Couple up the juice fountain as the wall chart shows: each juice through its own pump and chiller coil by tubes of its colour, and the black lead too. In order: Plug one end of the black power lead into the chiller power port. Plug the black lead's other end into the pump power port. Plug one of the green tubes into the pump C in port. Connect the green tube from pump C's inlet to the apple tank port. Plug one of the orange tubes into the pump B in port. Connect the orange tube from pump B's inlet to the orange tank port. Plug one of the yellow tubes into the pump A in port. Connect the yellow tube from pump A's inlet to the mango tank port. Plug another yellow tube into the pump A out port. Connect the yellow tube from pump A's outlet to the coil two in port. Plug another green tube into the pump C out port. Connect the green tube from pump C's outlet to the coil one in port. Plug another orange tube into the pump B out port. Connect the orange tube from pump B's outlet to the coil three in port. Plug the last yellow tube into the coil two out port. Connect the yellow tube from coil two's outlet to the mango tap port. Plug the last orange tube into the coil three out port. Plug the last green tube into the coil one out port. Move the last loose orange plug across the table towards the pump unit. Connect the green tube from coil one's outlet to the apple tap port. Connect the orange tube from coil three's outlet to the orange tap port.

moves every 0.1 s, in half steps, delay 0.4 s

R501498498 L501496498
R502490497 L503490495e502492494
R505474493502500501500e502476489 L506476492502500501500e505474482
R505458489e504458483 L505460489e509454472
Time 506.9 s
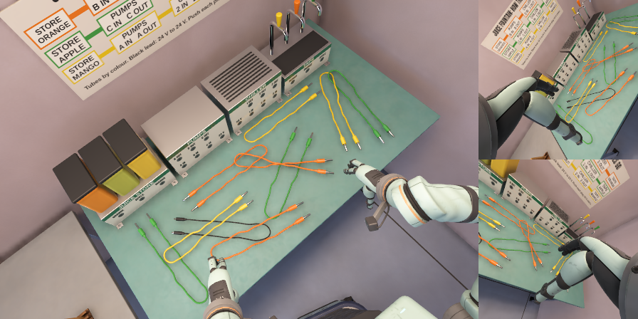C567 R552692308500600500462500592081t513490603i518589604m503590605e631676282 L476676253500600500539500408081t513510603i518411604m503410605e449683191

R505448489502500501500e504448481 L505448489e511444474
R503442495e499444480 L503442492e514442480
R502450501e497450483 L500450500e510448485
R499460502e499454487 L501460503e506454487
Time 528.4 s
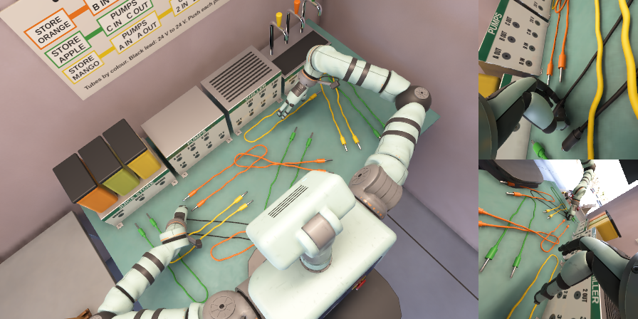C567 R521742397492599509423499436081t513490603i518589604m503590605e603707374 L418779310470596502493500400005t514474591i515449592m505464562e397705227

Lt501494496i501506496m500500497
Lt501495498i501505498
Lt500497499i500504499m500500497
Lt500498500i500503500
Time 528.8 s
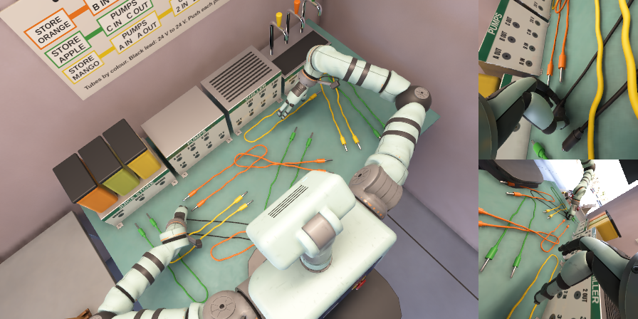C567 R521742397492599509423499436081t513490603i518589604m503590605e603707374 L418779310470596502493500400003t514473591i515452591m505464562e397705227

L500496500m500500497
L498488499
L501476498m500500498
L504452501t501495498i501504498m500499498
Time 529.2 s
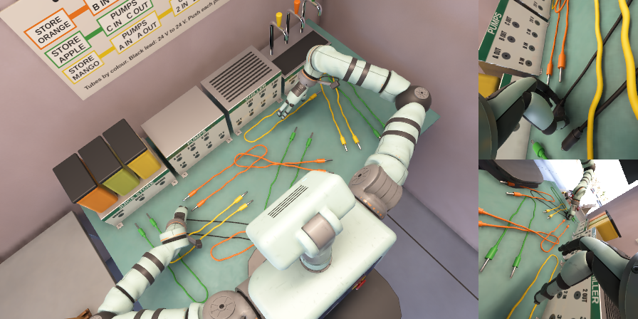C567 R521742397492599509423499436081t513490603i518589604m503590605e603707374 L418779310470596502493500400002t515473590i515453591m505463559e397706227

L509432508500504500500
L526444532500510500500
L547470560500518500500t500496499
L557488576500524500500
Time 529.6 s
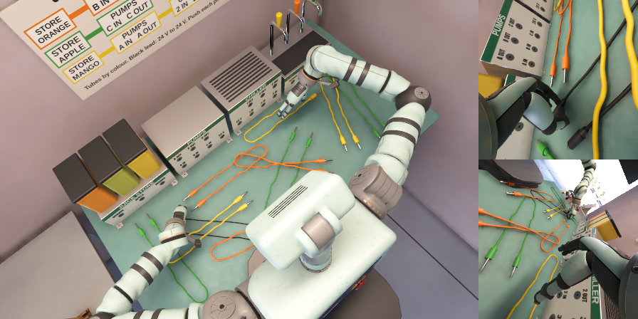C567 R521742397492599509423499436081t513490603i518589604m503590605e603707374 L418776310470596502493500400003t515473590i515453592m505463556e397704227

L561494580502524501500e504512589
L562496578502524501500t501495498i501505497m500500499
L562498578502526501500t501494498i501506497
L561498577503526500500t501493497i501507497m500500499
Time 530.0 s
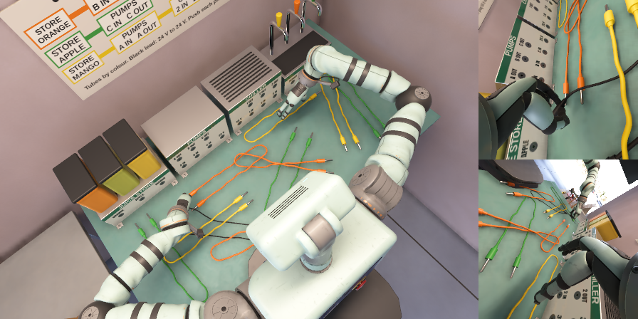C567 R521742397492599509423499436081t513490603i518589604m503590605e603707374 L426766320471595505483500401003t515473590i516453592m505462555e396700234

L561498577501524498500t501492497i501507496m500500499
L562496578500524500500t501492496i501508495
L561496577502524501500
L561498577503524500500e544500576
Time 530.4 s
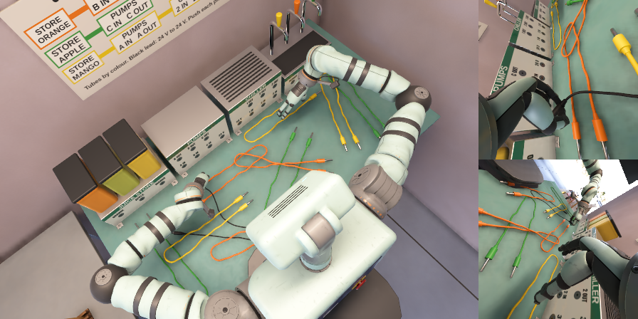C567 R521742397492599509423499436081t513490603i518589604m503590605e603707374 L439766338471595511464500407002t514472591i516453592m505462554e399702254

L560498578503524500500
L558496577503526500500
L560496578503526500500
L560496578503524500500
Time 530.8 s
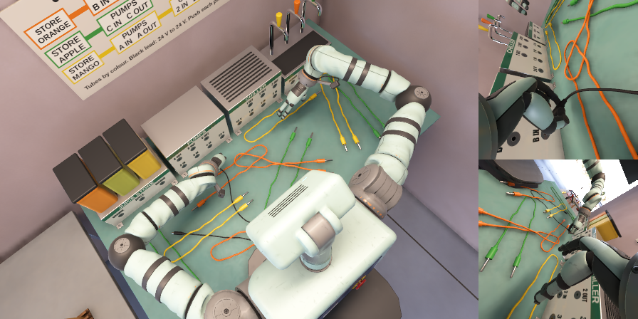C567 R521742397492599509423499436081t513490603i518589604m503590605e603706374 L453766356474595515448499415002t514472590i515453592m505462553e407704273

L560496578503524500500
L552502572503522500500
L543506564503518500500
L525510545503512500500
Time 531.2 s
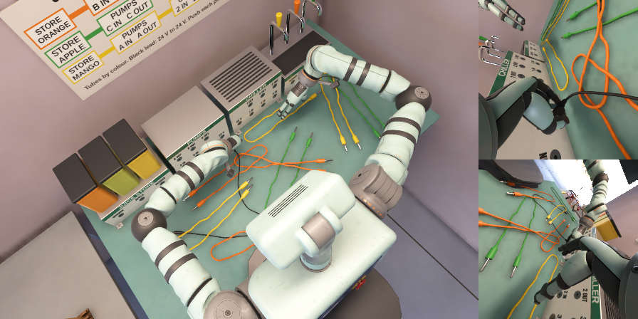C567 R521742397492599509423499436081t513490603i518589604m503590605e603706374 L465766372477595520434499425002t514472590i515453592m505463553e419703289

L508516522503506500500
L499512507
hold
Lt501495498i501506496
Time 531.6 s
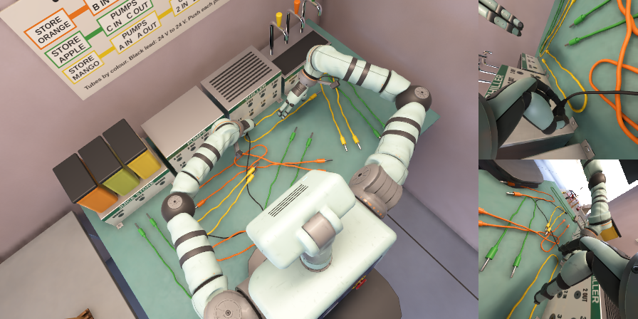C567 R521742397492599509423499436081t513490603i518589604m503590605e603706374 L478767390481595523421499438002t514472590i515453592m505463553e436709301

Lt501497499i501504498
hold
Lm500500501
L497498497500498500500
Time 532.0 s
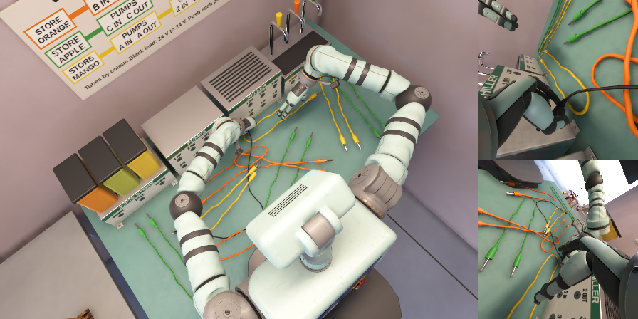C567 R521742397492599509423499436081t513490603i518589604m503590605e603706374 L478769392481595525420500439002t514472590i515453592m505463553e441712303

L494498501498494499500
L492498504498492499500
L491498505
L492498506500498500500
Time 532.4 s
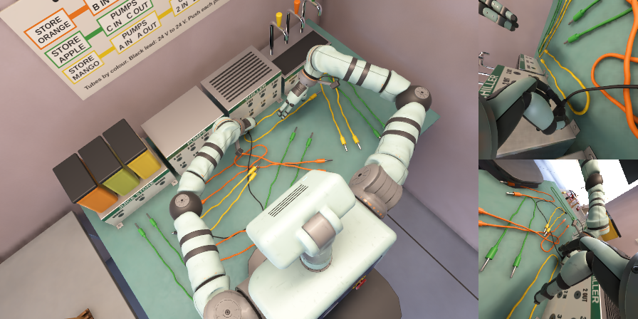C567 R521742397492599508423499436081t513490603i518589604m503590605e603706374 L478769392481595525421500439003t515473591i516453592m505463554e441712303

L495498503
L496496502
hold
Lt501495498i501505497
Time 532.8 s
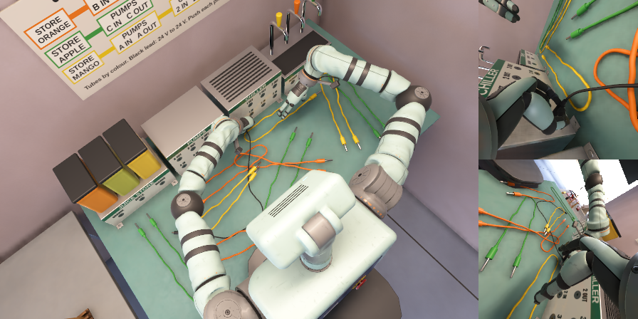C567 R521742397492599508423499436081t513490603i518589604m503590605e603706374 L476770394481595523423500436003t515473591i516453592m505463554e442712303

Lt500494498i501506497m500500499
Lt500493497i501506496
Lt500492497i501507496
Lt501487494i502512492
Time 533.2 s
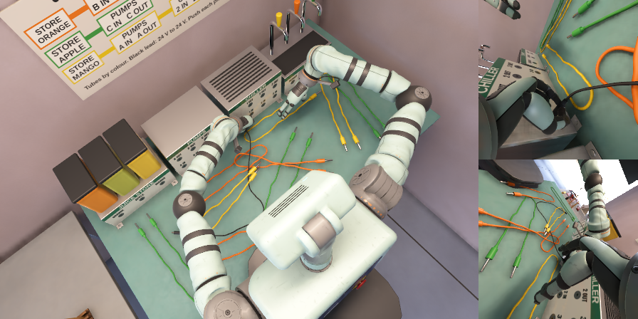C567 R521742397492599509423499436081t513490603i518589604m503590605e603706374 L476770395481595523423500436003t515473591i516453592m505463554e443713303

Lt502481489i503517487
L496496499502498501500t502481489i504518487
Lt502481489i504518486
L497494500502498501500
hold
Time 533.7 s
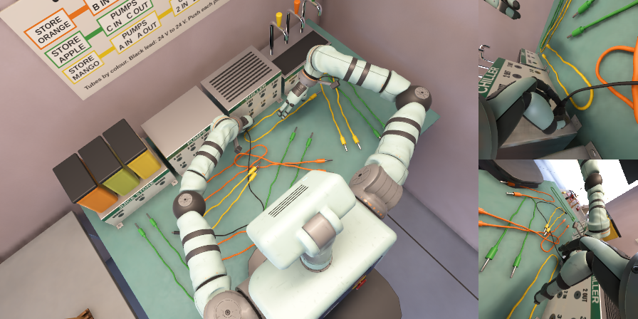C567 R521742397492599508423499436081t513490603i518589604m503590605e603707374 L476770395481595523423500436002t515473590i516453592m505463553e443713304

L494494501
L493494502
L491494505
L489494507
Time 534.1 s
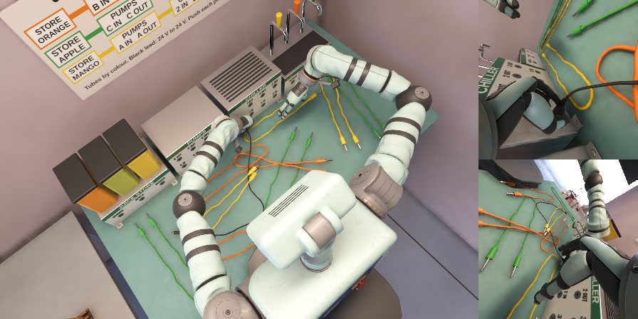C567 R521742397491599508423499436081t513490603i518589604m503590605e603707374 L476770395480595523424500435001t515471590i516453592m505463553e443713304

L486496507
L485496508
L482496509
L482496509
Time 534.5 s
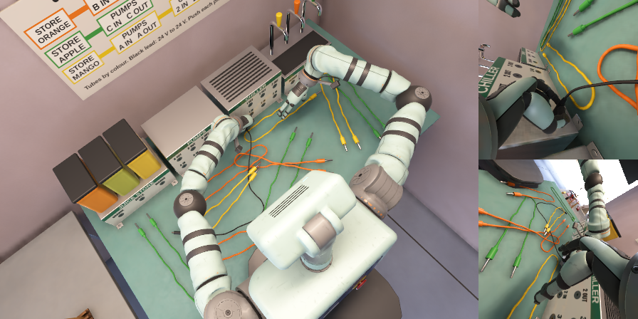C567 R521742397491599509423499436081t513490603i518589604m503590605e603707374 L476770395480595523424500435001t516471590i516453592m505463553e443713304

L482496509
hold
hold
hold
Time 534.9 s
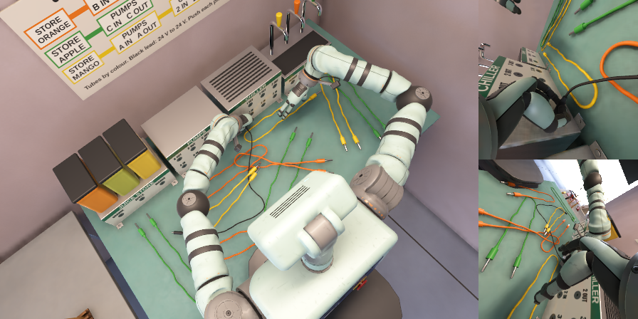C567 R522742397491599509423499436081t513490603i518589604m503590605e603707374 L476769396480595524424500435000t519471590i516453592m505463553e445713304

L486498501503502503500t497485492i503516490
L488498498503506505500t497487493i503514491
L495500493505510507500t496489495i502512493
L500500487508514509500t496490495i502511493
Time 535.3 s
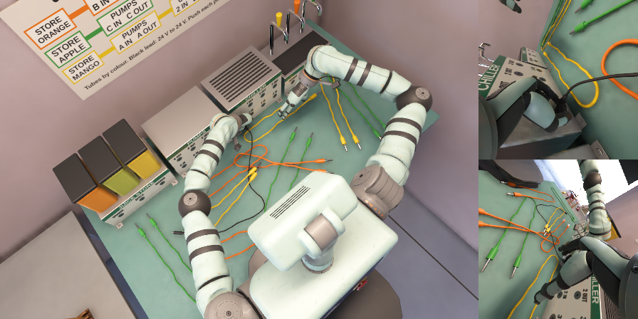C567 R522742397491599509423499436081t513490603i518589604m503590605e603707374 L475769397480595524424500435000t520470589i516453592m505463553e446714305

L504502485508516509500t497491496i502511494
L508502484508516509500t498491496i501510494
L511500483506514508500t499492496
L509496486505510504500i502509495
